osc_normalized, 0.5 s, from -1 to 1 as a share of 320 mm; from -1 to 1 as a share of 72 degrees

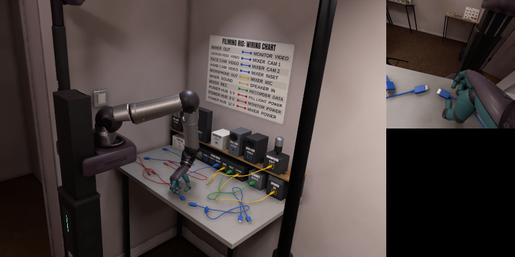R 333 -187 23, -8 -40 -91, -98 18 0, 18, tips 17 24 107, 17 70 108, 6 44 74, -10 40 66, -21 39 59. Base. Camera -594 -1186 858, 66 67 -34, 72 -69 5

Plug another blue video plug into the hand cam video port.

[-0.005, -0.009, -0.049, 0.003, -0.001, -0.006, 0.64, 0.000, 0.000, 0.000, 0.000, 0.000, 0.000, 0.000, 0.000, 0.000, 0.000, 0.000, 0.000, 0.000, 0.000, 0.000, 0.000, 0.000, 0.000]
